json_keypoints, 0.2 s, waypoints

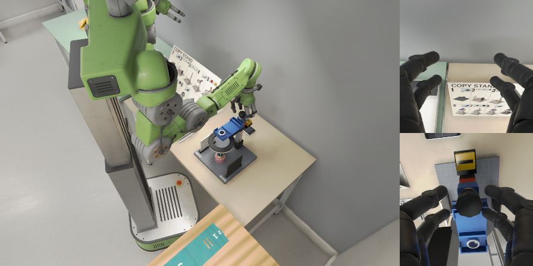R 468 -5 276, 2 0 -100, 35 -94 0, 48, tips 19 -32 147, 18 32 147, -18 31 147, -18 -33 147. L 285 574 485, 66 31 -69, 42 -91 0, 71, tips 18 43 147, 18 -43 146, -18 -44 147, -18 43 146. Base. Camera 58 -767 1203, 16 60 -79, 97 -26 0
{"right": {"points": [465.8, -4.9, 396.5, 456.0, 27.0, 276.4, 479.7, -36.2, 276.6], "thumb": [18.6, -31.8, 146.5], "index": [18.4, 31.7, 146.8], "middle": [-18.4, 30.5, 147.0], "ring": [-18.4, -32.5, 146.7]}, "left": {"points": [206.4, 536.6, 567.6, 304.6, 532.7, 485.1, 266.0, 614.8, 485.2], "thumb": [18.4, 43.4, 146.6], "index": [18.4, -43.4, 146.5], "middle": [-18.4, -43.5, 146.6], "ring": [-18.4, 43.4, 146.2]}, "base": [0.0, 0.0, 0.000]}

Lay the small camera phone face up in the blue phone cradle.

{"right": {"points": [466.6, -5.4, 394.3, 458.3, 21.3, 274.2, 478.6, -31.8, 274.5], "thumb": [18.6, -25.9, 146.4], "index": [18.4, 26.4, 146.6], "middle": [-18.4, 27.0, 146.8], "ring": [-18.4, -26.3, 146.9]}, "left": {"points": [207.6, 535.4, 568.0, 305.9, 531.1, 485.4, 267.1, 614.0, 485.6], "thumb": [18.4, 43.9, 146.5], "index": [18.4, -43.7, 146.5], "middle": [-18.4, -44.0, 146.6], "ring": [-18.4, 43.7, 146.2]}, "base": [-0.2, -0.3, 0.000]}
